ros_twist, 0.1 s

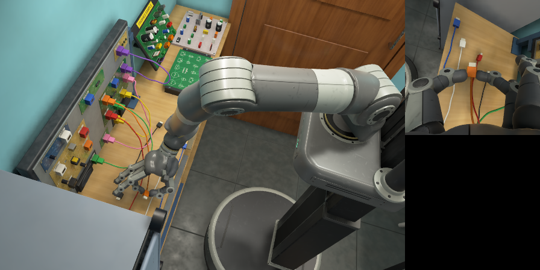R 552 233 888, 21 56 -80, 91 19 37, 15, tips 0 -22 157, 30 95 176, 0 16 160, -30 97 176. Base. Camera 342 651 1946, 8 -56 -83, -95 -31 11

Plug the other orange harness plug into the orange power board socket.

twist: {linear: {x: 0.039, y: 0.009, z: 0.077}, angular: {x: 0.69, y: -0.18, z: -0.60}}
gripper: {position: 0.000}
thumb: {thumb_x: 0.000, thumb_y: 0.000, thumb_z: 0.000}
index: {index_x: 0.000, index_y: 0.000, index_z: 0.000}
middle: {middle_x: 0.000, middle_y: 0.000, middle_z: 0.000}
ring: {ring_x: 0.000, ring_y: 0.000, ring_z: 0.000}
cmd_vel: {linear: {x: 0.000, y: 0.000}, angular: {z: 0.00}}
